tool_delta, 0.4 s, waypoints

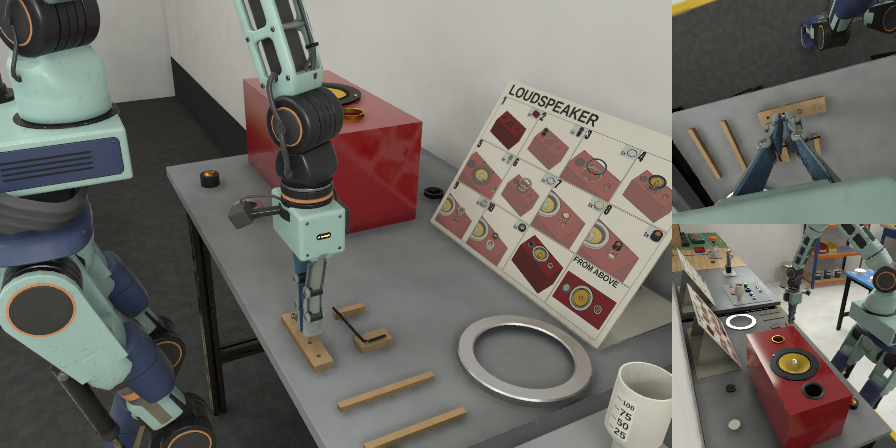R -33 498 662, 0 100 -1, -44 1 90, 6. Base. Camera 549, 0 47 88, 100 0 0

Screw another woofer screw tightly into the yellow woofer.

R481553441500500453494 B500500500
